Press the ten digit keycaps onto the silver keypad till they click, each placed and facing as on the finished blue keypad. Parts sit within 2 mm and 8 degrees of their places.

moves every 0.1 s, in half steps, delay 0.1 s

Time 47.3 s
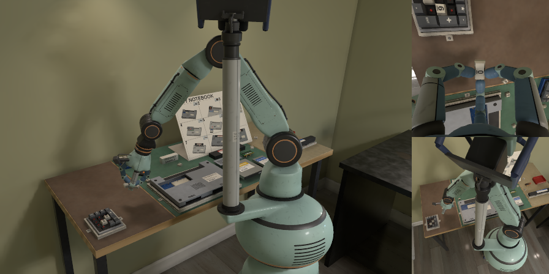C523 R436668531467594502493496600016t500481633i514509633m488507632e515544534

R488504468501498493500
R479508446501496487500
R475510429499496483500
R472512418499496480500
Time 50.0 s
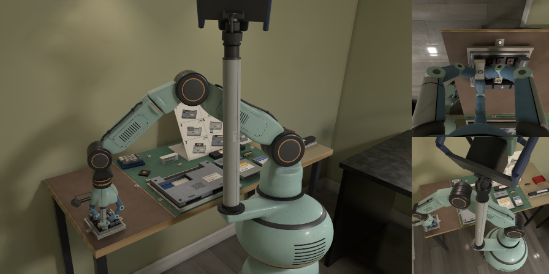C523 R423680491500600500487500599016t500481633i514509633m489507632e491569512

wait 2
R500498497
R500496497
hold
R500502500
R500504500
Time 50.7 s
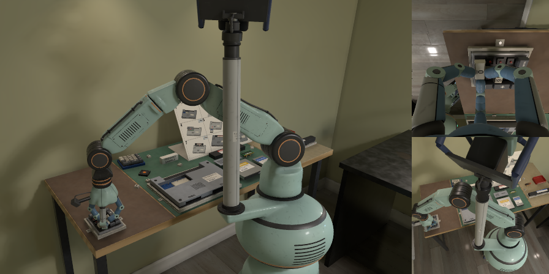C523 R423680490500600500487500599016t500481633i514509633m489507632e491568511

hold
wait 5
Rt500502499i498498499
Rt500501500i499500500
Rt500498500i502501500m498501500
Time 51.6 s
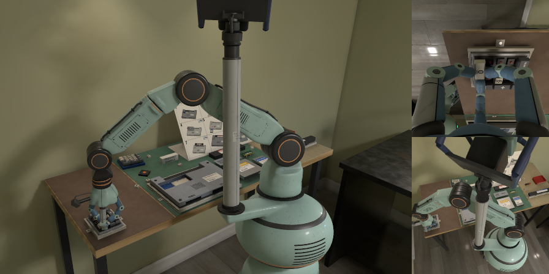C523 R423680490500600500487500599016t500481633i514509634m489507632e491569511

hold
Rm497502500
Rt500501500m497502500
hold
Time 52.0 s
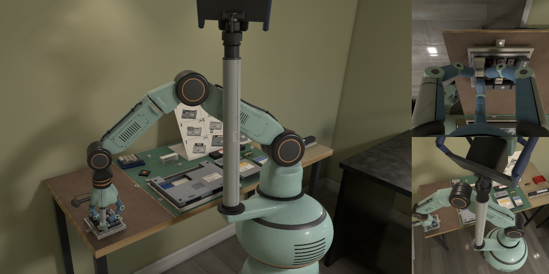C523 R423680490500600500487500599021t500479633i516510633m486508632e491569511

Rt500502500i500500499
Rm499500500
Ri500499499
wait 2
R493496493t500505500i496498500m504498500
R485492487
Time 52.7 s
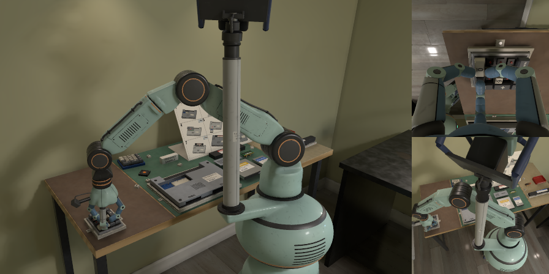C523 R423680490500600500487500599020t500481633i516509632m484509632e491569511

R490494491t500505500i496498500m504498500
Rt500505500i496497500m504497500
R500500500t500505500i496497500m504497500
Rt500505500i496498500m504497500
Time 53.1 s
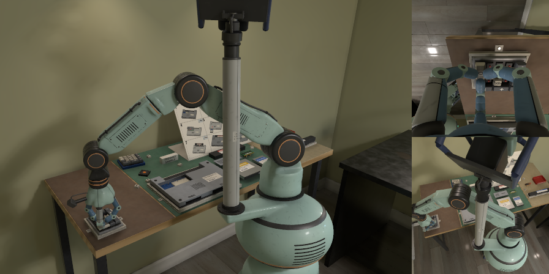C523 R421679489500600500487500599010t500488633i512507633m489507633e490570510

R500502500t500505500i496498500m505498500
R500504500t500505500i496498500m505498500
R500506500i496497500m504498500
R500506500t500503498i497498498m503498498
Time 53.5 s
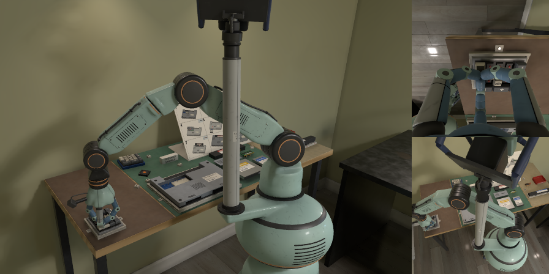C523 R421679489500600500487500599000t500493634i508505633m493505633e490570510

R500508500t500504497i496497497m505497496
R500510500t500507495i492495494m508495494
R500514500t500512491i485491487m515491487
R500520500t500517486i479488479m521487479
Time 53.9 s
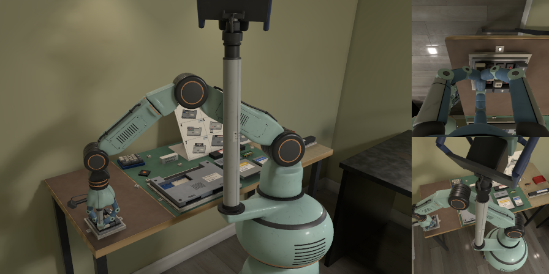C523 R421680489500600500487500599000t500493633i507504633m493505634e490571510

R499522501500500500500t500517486i480488480m521487479
R499524501t500516488m520487481
R500524500i481488482
hold
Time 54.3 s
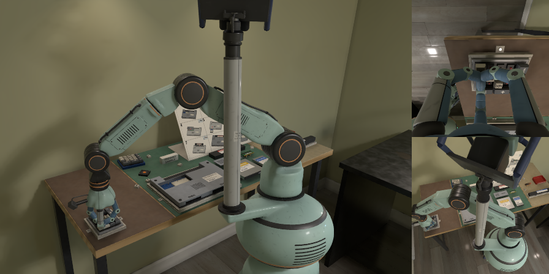C523 R421681489499600500487500599000t500495631i505504631m494504632e489571510

hold
R499508501t500513490i483490484m517489484
R500490506500498500500t500500496i495497493m505496493
R504466525500494506500t500486502i510505500m490505500
R510446546501488514500t500485501i515508501m485508501
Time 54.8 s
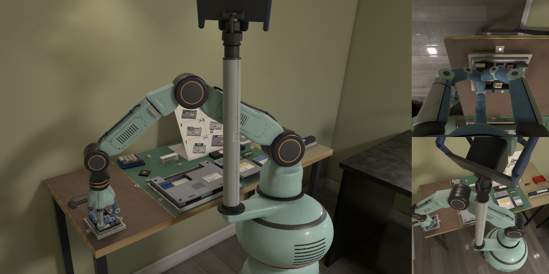C523 R421680489500600500486500599000t500495631i506504631m494504632e490570511

R516456566501482520500t500484503i514508503m486508502
R517476577503478521500
R517484583504476522500t500495500
R517486588506476524500
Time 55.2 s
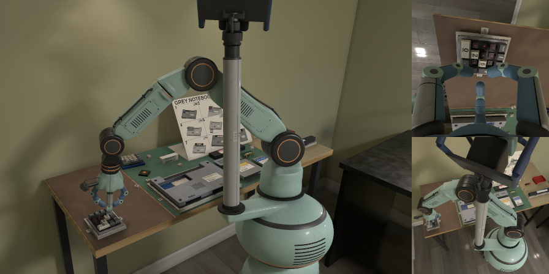C523 R423672502486599500474496597029t500477633i519511632m480511632e498558519

R521488594507474519500
R521490599508472512500
R520496601509472502500
R518500600510474495500
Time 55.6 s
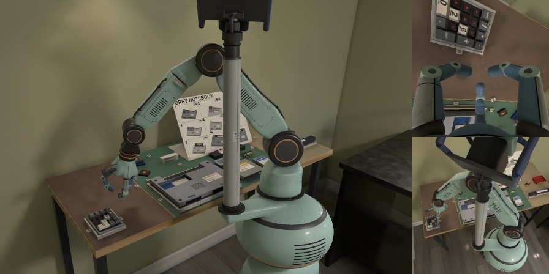C523 R427669523472596500457487589032t500475633i521512633m479512633e507550530

R517502598508474488500
R516506595506474481500
R515510588504476477500
R512510583504478477500
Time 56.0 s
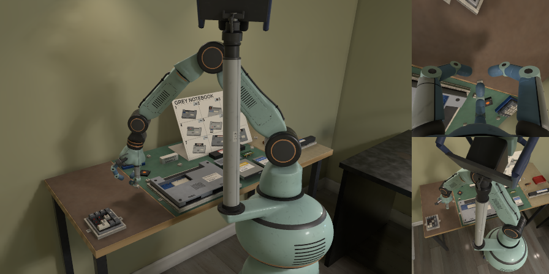C523 R431670544479598500439487578032t500475633i521512633m479512633e508550540

R511512577503478476500
R511514572502480480500
R507518549502486486500
R506520527502492491500
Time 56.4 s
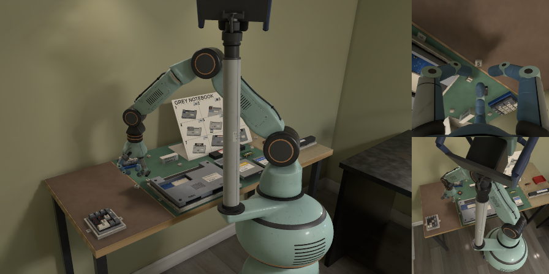C523 R434672562496600500425497566032t500475633i521512633m479512633e504557548

R502514510
hold
hold
hold
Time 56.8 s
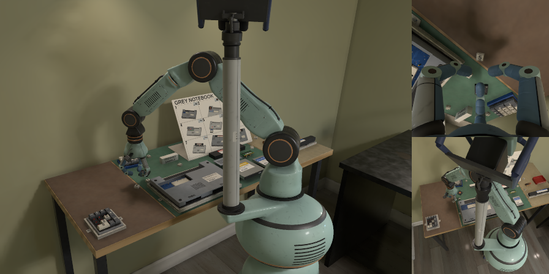C523 R435675565500600500423500564032t500475633i521512633m479512633e502560549

hold
R500500500499490499500
R499500499499478499500
R500502497500464500500
R500502497500452500500
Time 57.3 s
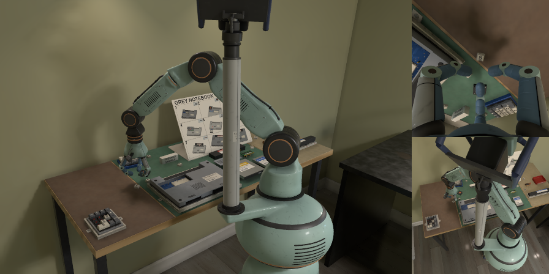C523 R435675565500600500418500557032t500475633i521512633m479512633e502560549

R500502497500446500500
R500502497500442500500
R500502494500440500500
R500502494500442500500
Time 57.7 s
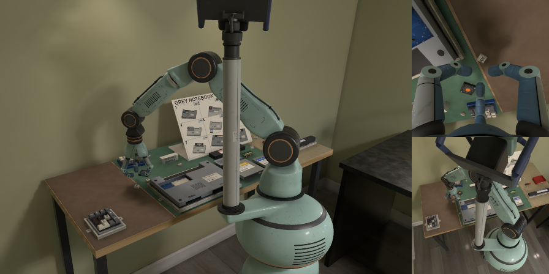C523 R435676564500600500402500520032t500475633i521512633m479512633e502560549

R498502496500442500500
R500502497500440500500
R500504497500440500500
R498504496500442500500
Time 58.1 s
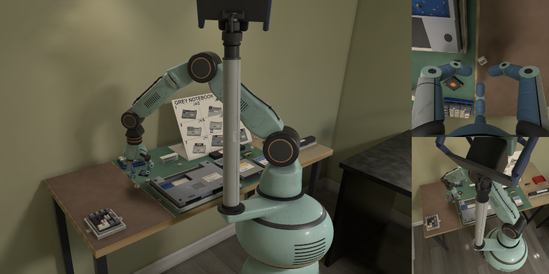C523 R435676564500600500403500475032t500475633i521512633m479512633e502560549

R498504496500440500500
R500504497500440500500
R501504496499442499500
R501506496499442499500
